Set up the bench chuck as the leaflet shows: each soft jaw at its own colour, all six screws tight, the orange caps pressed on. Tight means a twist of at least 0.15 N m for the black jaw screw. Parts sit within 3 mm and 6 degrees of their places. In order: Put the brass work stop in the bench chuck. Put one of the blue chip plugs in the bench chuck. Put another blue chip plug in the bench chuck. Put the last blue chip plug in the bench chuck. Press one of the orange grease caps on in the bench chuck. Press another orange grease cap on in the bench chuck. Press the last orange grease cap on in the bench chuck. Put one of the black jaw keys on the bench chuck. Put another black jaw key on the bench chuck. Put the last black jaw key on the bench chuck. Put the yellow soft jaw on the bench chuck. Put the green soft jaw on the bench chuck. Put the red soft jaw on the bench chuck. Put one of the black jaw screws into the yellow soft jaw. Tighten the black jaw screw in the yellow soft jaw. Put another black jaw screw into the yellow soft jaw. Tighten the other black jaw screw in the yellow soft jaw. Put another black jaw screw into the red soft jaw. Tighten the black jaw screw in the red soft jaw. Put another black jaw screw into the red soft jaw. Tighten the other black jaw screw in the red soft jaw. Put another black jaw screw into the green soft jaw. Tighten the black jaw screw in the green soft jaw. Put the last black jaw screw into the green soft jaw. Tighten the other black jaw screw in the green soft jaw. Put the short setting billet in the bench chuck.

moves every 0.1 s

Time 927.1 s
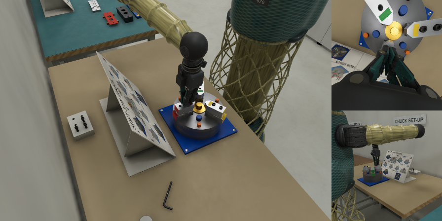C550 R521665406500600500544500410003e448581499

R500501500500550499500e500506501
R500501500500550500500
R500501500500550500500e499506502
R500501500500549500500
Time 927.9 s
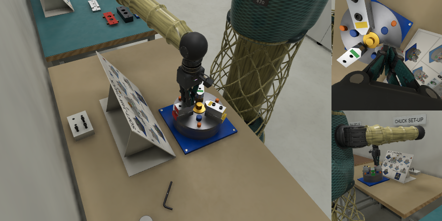C550 R521665406500600500412500452003e448585500

R500501500500549500500
R500501500500550499500
R500501500500550500500e500507501
R500501500500549500500
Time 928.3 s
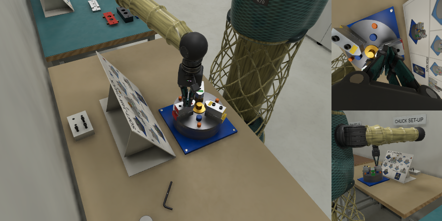C550 R521665406500600500403500526003e448587500

R500501500500550500500
R500501500500550500500e500506501
R500501500500549499500
R500501500500549499500e500508502
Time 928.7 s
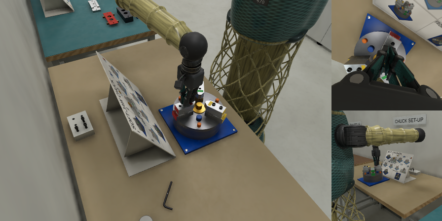C550 R521665406500600500448500585003e448589501

R500501500500550500500
R500501500501550500500
R500501500501549499500e500506501
R500501500500542499500
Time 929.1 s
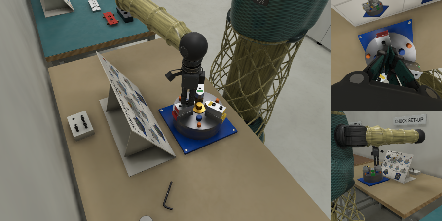C550 R521665406500600500519500598003e448591501

R500501500500533500500e499507503
R500501500500520500500
hold
R500501500500501500500
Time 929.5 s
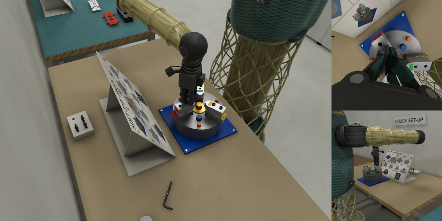C550 R521665406500600500543500590003e448593501

hold
R500500500500500500500
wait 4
R500500500500488500514
R500501500500475500512
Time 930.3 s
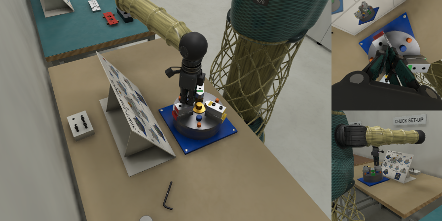C550 R521665406500600500531500595015e448593501

R501501500500464500500e500496499
R501500500500455500500
R501500500500451500500e500496499
R500499500500450500500
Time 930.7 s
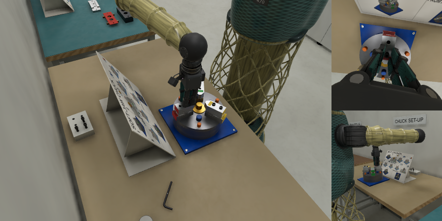C550 R521665406501600500464500593018e448591501

R500499500499450500500e500496500
R500499500499450501500
R501500501500450501500e501495497
R501500500500450500500
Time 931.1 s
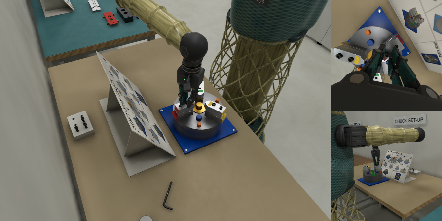C550 R521665407500600500409500542018e448588500

R501500499500450500500
R500499499500450500500e500495499
R500500500500450500500
R500500501500450500500e500497500
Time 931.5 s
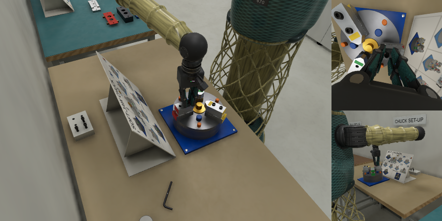C550 R521665406500600500406500467018e448586500

R501499500500450500500
R501500500500450500500e501497498
R500500500499450501500
R500500500499450500500e500495500
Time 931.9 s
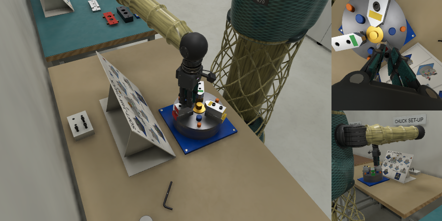C550 R521665406500600500455500411018e448584500

R500499500500450500500
R500499500500450501500e501497498
R501499500500451501500
R501500500500451500500e500497499
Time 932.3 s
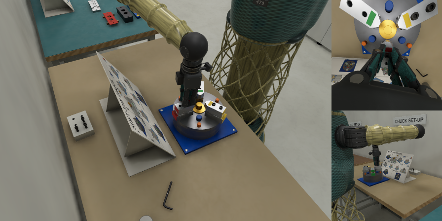C550 R521665406500600500529500404018e448582499

R500499499500450500500
R500500500500450500500e500498499
R501500500500450500500
R501500500500450500500e501497498
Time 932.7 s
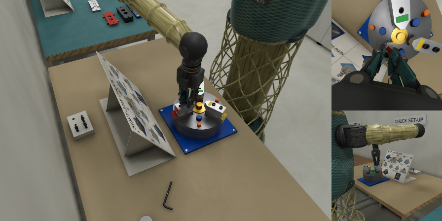C550 R521665406500600500588500452018e449580499

R500499500499451501500
R500499500499458501500e500499500
R500500500500469500500
R500501500500482500500
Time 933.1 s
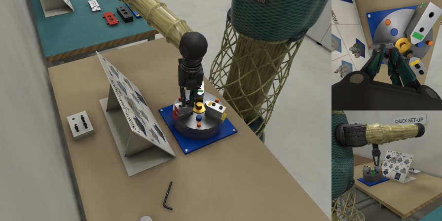C550 R521665406500600500600500506018e449580499

hold
R501499500500499500500
hold
R501500500500501500482
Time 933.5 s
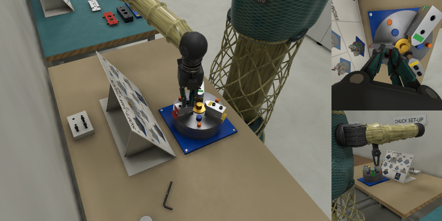C550 R521665406500600500600500509017e449579499

R500500500500509500500
R500500500500520500500
R501500500500533500500
R501500500501544500500e500504499
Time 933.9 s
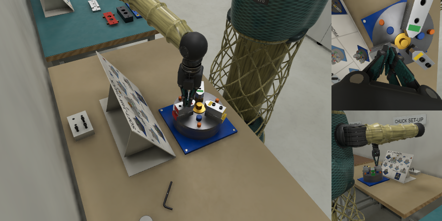C550 R521665406500600499595500470003e449579499

R501500500501549500500
R501500500500550500500
R501500500500550499500e499506503
R500500500500550499500
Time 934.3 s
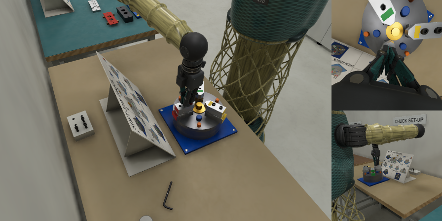C550 R521665406500600500548500412003e449581499

R500500500500550500500e499506502
R501500500500550500500
R501500500500550499500e500506501
R501500500500550499500
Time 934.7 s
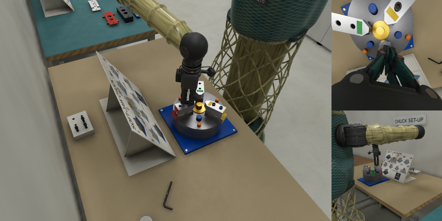C550 R521665406500600500474500403003e448583499

R500500500500550499500e499506503
R500500500500550500500
R500500500500550500500e500507501
R501500500500550499500
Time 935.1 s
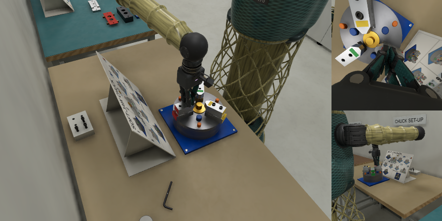C550 R521665406500600500414500449003e448585500

R500500500500550499500
R500500500500550500500e500506501
R501500500500550500500
R500500500500550500500e500506501
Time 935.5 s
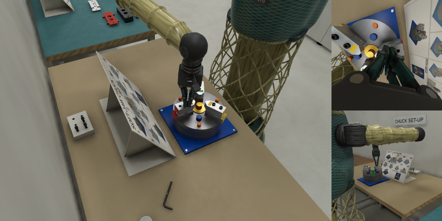C550 R521665406500600500403500523003e448588500

R500500500500550500500
R500500500500550499500e500507502
R500500500500549499500
R500500500500550500500e501507500
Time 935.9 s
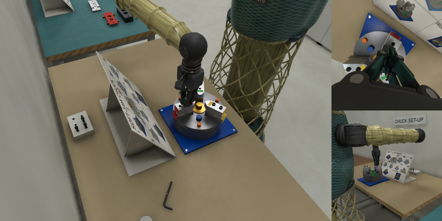C550 R521665406500600500446500584003e448590501

R500500500500550500500
R500500500500550499500
R500500500500550499500e500507502
R500500500501544500500
